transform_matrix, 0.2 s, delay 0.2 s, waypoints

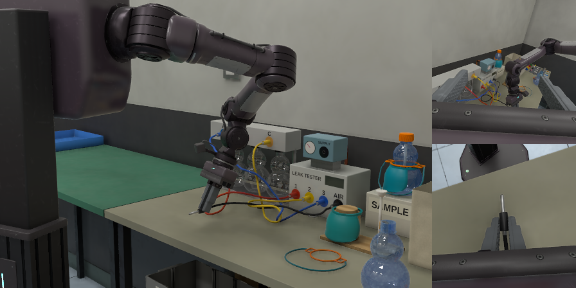R 379 -181 62, -37 25 -89, 55 84 1, 12. L 493 159 478, 15 -99 -7, -98 -16 13, 110. Base. Camera -958 -907 522, 87 45 -18, 46 -89 0
right matrix: -0.752 0.546 -0.370 0.379 0.484 0.838 0.252 -0.181 0.448 0.010 -0.894 0.062; gripper: 0.012
left matrix: 0.143 -0.978 0.153 0.493 -0.047 -0.161 -0.986 0.159 0.989 0.134 -0.069 0.478; gripper: 0.110
base: 0.000 0.000 0.000

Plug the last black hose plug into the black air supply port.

right matrix: -0.573 0.768 -0.287 0.395 0.675 0.640 0.367 -0.199 0.465 0.016 -0.885 0.130; gripper: 0.000
left matrix: 0.142 -0.978 0.154 0.493 -0.048 -0.162 -0.986 0.158 0.989 0.133 -0.070 0.478
base: 0.001 0.000 0.001
